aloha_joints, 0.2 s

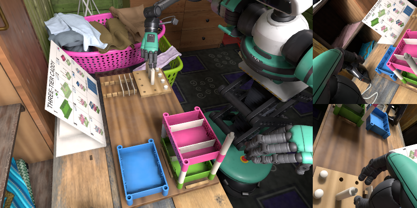R joints 100 92 -84 119 112 -56 -41, 474 -295 165, 0 0 -100, 50 86 0, 27, tips 15 26 124, 24 68 125, 7 68 126, -10 40 66, -21 39 59. L joints 46 70 13 103 104 -87 -26, 519 364 360, 17 -18 -97, -67 70 -25, 96, tips 15 12 123, 21 -106 124, 4 -106 125, -12 -107 122, -28 -104 102. Torso joints 89. Base. Camera 863 449 752, -34 -61 -72, -89 45 4
[0.801, 1.217, 0.235, 1.794, 1.823, -1.513, -0.452, 1.00, 0.015, 0.012, 0.123, 0.021, -0.106, 0.124, 0.004, -0.106, 0.125, -0.012, -0.107, 0.122, -0.028, -0.104, 0.102, 1.746, 1.609, -1.458, 2.074, 1.954, -0.979, -0.717, 0.29, 0.015, 0.026, 0.124, 0.024, 0.068, 0.125, 0.007, 0.068, 0.126, -0.010, 0.040, 0.066, -0.021, 0.039, 0.059, 0.089, 0.000, 0.000, 0.000]

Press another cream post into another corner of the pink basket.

[0.801, 1.217, 0.236, 1.794, 1.823, -1.513, -0.452, 1.00, 0.015, 0.012, 0.123, 0.021, -0.106, 0.124, 0.004, -0.106, 0.125, -0.012, -0.107, 0.122, -0.028, -0.104, 0.102, 1.746, 1.609, -1.457, 2.076, 1.951, -0.979, -0.713, 0.29, 0.015, 0.026, 0.124, 0.024, 0.068, 0.125, 0.007, 0.068, 0.126, -0.010, 0.040, 0.066, -0.022, 0.039, 0.058, 0.090, 0.000, 0.000, 0.000]
